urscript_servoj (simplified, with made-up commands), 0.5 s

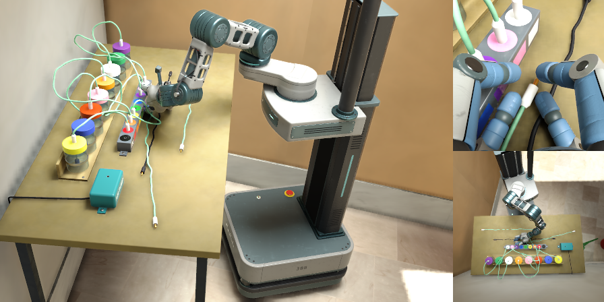R joints 35 -69 58 105 61 32 -135, 546 -174 31, 10 -84 -54, -75 30 -59, 30, tips 0 -24 157, 24 0 158, 0 24 157, -25 0 158. Torso joints 580. Base. Camera 734 1453 1049, -23 -76 -61, -97 24 6
servoj([0.6099, -1.2025, 1.0141, 1.8395, 1.0699, 0.5503, -2.3608])
rq_move(208)
set_thumb([0.000, -0.024, 0.157])
set_index([0.024, 0.000, 0.158])
set_middle([0.000, 0.024, 0.157])
set_ring([-0.025, 0.000, 0.158])
set_torso([0.580])
set_base([0.000, 0.000, 0.0000])

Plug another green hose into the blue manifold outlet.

servoj([0.5988, -1.1851, 1.0404, 1.8270, 1.0595, 0.5349, -2.3502])
rq_move(218)
set_thumb([0.000, -0.021, 0.157])
set_index([0.022, 0.000, 0.157])
set_middle([0.000, 0.023, 0.158])
set_ring([-0.023, 0.000, 0.156])
set_base([0.000, 0.000, -0.0001])
